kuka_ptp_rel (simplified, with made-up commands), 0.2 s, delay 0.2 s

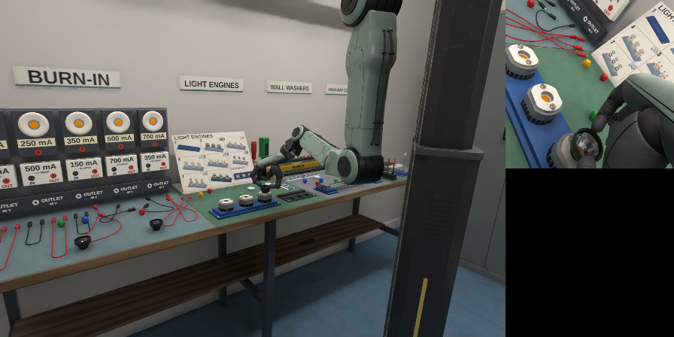R joints 45 -9 111 31 -74 -49, 439 -198 872, 8 0 -100, 100 5 8, 20, tips 21 29 129, 23 84 130, 8 52 82, -13 50 73. Torso joints 750. Base. Camera -24 826 1233, 44 -86 -24, -89 -46 2

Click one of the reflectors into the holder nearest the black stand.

GRIP(22.2)
SET_thumb({thumb_x -0.5, thumb_y -1.4, thumb_z 0.2})
SET_index({index_x -0.1, index_y 1.2, index_z -0.8})
